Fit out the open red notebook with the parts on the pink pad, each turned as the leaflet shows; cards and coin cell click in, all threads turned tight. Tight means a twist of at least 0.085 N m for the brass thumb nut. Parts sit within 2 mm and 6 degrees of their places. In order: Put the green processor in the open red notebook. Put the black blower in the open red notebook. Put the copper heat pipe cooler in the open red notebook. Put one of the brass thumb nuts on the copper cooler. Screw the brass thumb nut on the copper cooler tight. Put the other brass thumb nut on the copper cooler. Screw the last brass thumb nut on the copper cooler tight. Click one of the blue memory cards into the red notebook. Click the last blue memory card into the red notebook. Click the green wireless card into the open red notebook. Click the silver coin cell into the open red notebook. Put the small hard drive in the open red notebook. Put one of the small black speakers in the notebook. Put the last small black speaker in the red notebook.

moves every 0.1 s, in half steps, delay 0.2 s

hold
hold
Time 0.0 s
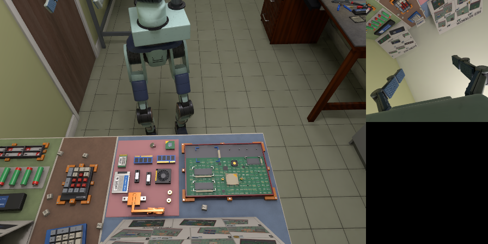C553 R426581407489529405598485484138e465535552

Re483504508
hold
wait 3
B502502499
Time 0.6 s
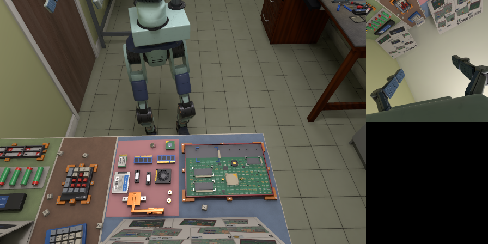C553 R426581407489529405598485484138e463535553

B508507495
B515513491
B522519487
B527524484
B532529481
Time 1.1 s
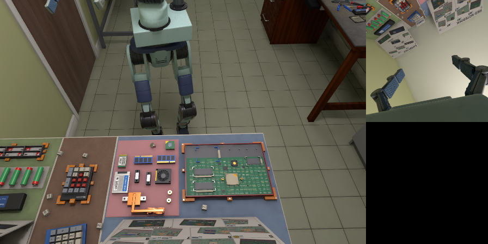C553 R428581404487529405597485482138e470535548

B536532479
B539533477
B540534477
B539534477
B536532478
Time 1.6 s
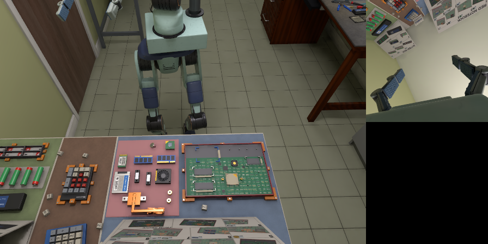C553 R439581392480529407596485475138e493535531

B533529480
B529525483
B524521486
B518516489
B511510493
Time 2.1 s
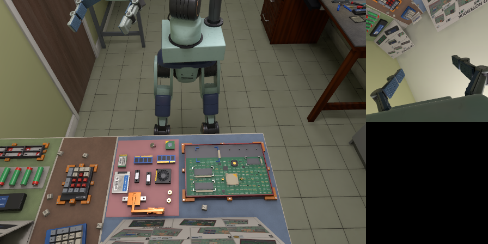C553 R449581379473530408593485468138e511535515

hold
hold
B500500500
hold
R504502496502498504500
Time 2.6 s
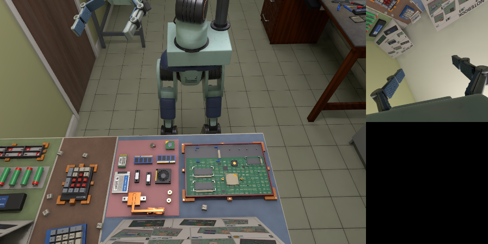C553 R451581376471529409593485466138e514535512

R506502496502494508500
R508502496502492510500
R512506491505488516500e492498496
R516508489507484522500e488496497
R517508487507482526500e488496495
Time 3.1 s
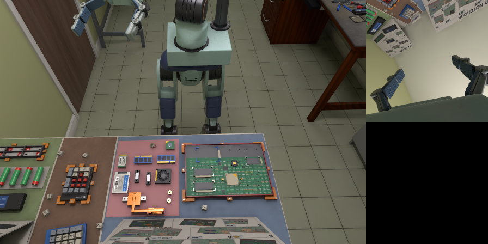C553 R452581375474529408595491470138e514535511

R521508485507478528500e488496491
R527510485507474532500e488494491
R529512485508472538500e485494489
R533514485508470542500e485494487
R537516484506468546500e485494485
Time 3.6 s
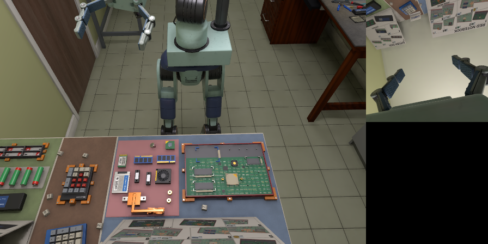C553 R458584371485530406598520491138e510534509

R541516484504464550500e483492485
R543518486504462552500e481492481
R546518488502458552500e483492481
R550518490498456554500e483494479
R552520492497456558500e483494477
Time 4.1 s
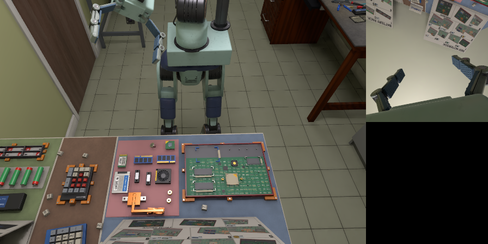C553 R469588367503531405576561522138e506532504

R556522496493454560500e485492477
R556522500491452558500e485492475
R556522502487450559500e485494473
R556522504482450557500e487494471
R558522509480450555500e489494470
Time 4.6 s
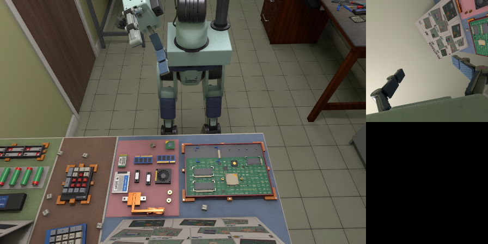C553 R484594366526533409517591538138e502530498

R557522516478452549500
R555528526475452533500
R527570527501466518500
R481622517543492518500
R454634510559504531500e513494439
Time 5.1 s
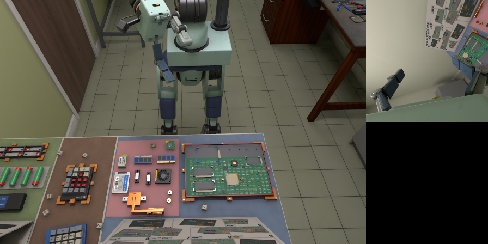C553 R499602371552532420465593515138e500528486

R465606514548494544500e514496455
R485576517532478549500
R495556516522468549500
R492544510516466549500
R488534503514468545500
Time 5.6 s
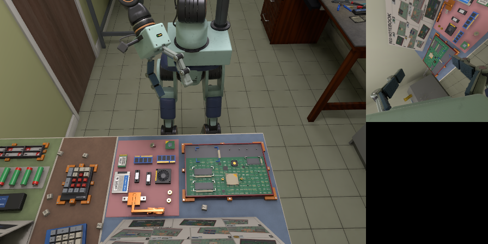C553 R492630376538575446433563540138e502527475

R484522497510470542500
R484516491506472540500
R483508487502474536500
R485504483501476532500
R487500481501478528500
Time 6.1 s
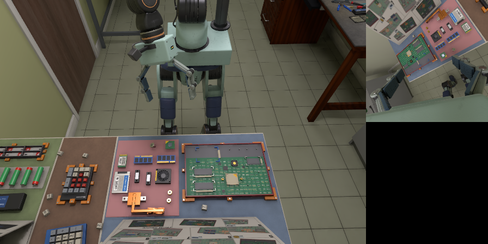C553 R488638375518591462406527519138e503527471

R491498480499482522500
R493496482497484518500
R495496486499488516500
R497498488499490512500
R498498492498494506500
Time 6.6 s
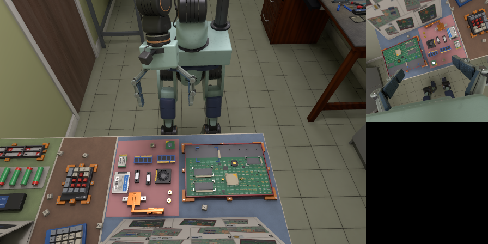C553 R486637370504593463400505501138e504527469

hold
R500500500500500502500
R500500500
hold
hold
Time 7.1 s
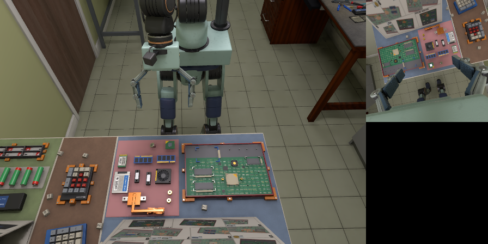C553 R485637369501593463400499497138e504527468

R500502500
R500512500e500512500
R500526500e500526500
R500536500e500538500
R500544500e500542498
R500552500e500542494
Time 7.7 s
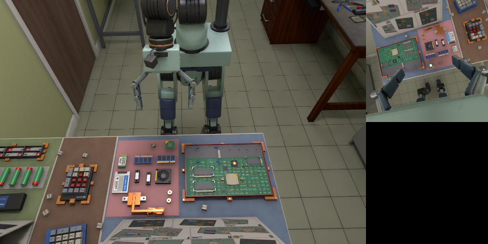C553 R485641369501593463400500497138e504532468

R500550500e500542494
R500544500e500542498
R500540500e500542500
R500540500e500542500
R500540500e500542500
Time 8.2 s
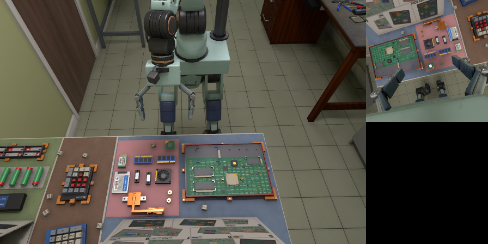C553 R485654369501593463400500497138e504543467

R500542500e500542500
R500540500e500542502
R500540500e500542502
R500540500e500542502
R500542500e500542500
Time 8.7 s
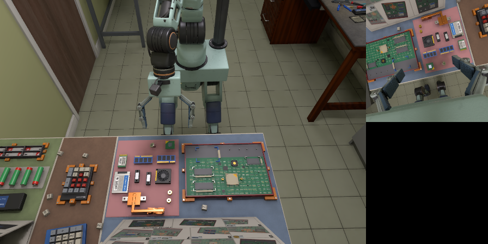C553 R485665368501593463400500497138e504555467

R500540500e500542500
R500534500e500540504
R500522500e500534508
R500510500e500518506
hold
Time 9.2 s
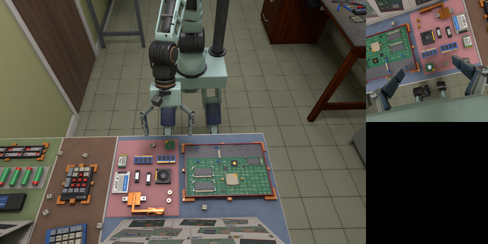C553 R485675368501593463400500497138e504566468

hold
R500502500
hold
R500502500500500500489
hold
hold
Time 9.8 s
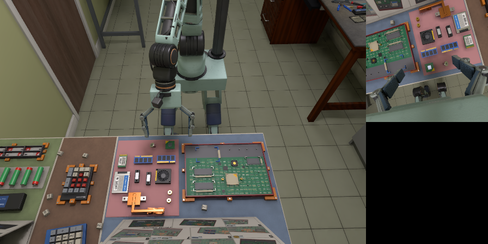C553 R485676368501593463400500497138e504566468

hold
R500500500500500500472
R500502500
R500506500500500498460
R500510502500500498460
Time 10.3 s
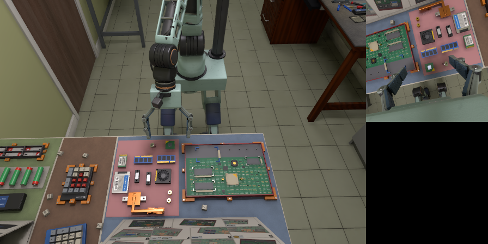C553 R485676368501593463400500497116e504566468

R500514502500500500460
R500518500500500500466
R500522500500500500477
R500520500
R500518500
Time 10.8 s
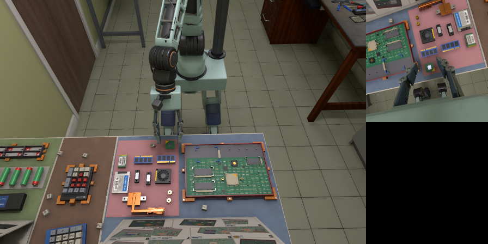C553 R485680368501593463400500497046e504566465

R500514500
R500510500
hold
R500502500
hold
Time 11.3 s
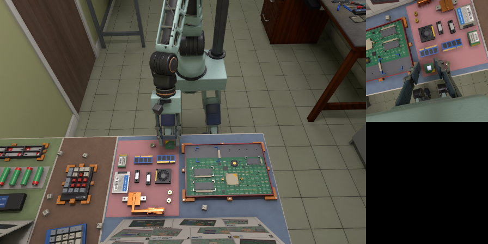C553 R485684369501593463400500497045e504567463

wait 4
R500504502
R500508504
R498516506
R498522508
R500524508
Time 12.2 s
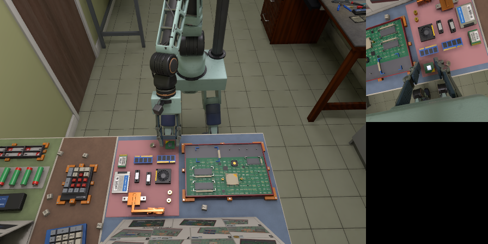C553 R485685369501593462400500497045e504567463

R500522506
R500516504
R500512502
hold
R500504500
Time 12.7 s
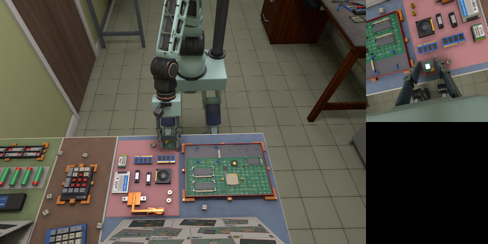C553 R485690371501593462400500497045e504567460

hold
hold
hold
R500500500500500500480
hold
hold
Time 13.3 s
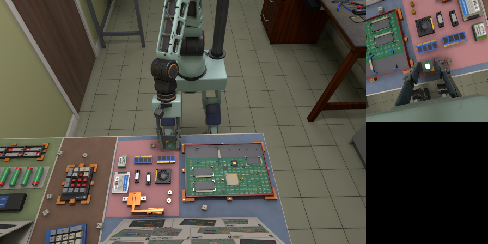C553 R485691371501593463400500497045e504567460

hold
hold
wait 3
R500494500
R500488500
R502480500
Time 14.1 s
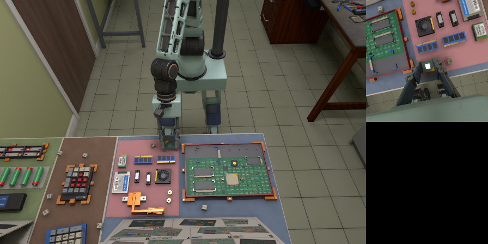C553 R485691371501593463400500497034e504567460

R506476498500502500500
R514470489500512500500
R527470483500522500500
R541476474500532500500
R551482468500542498500
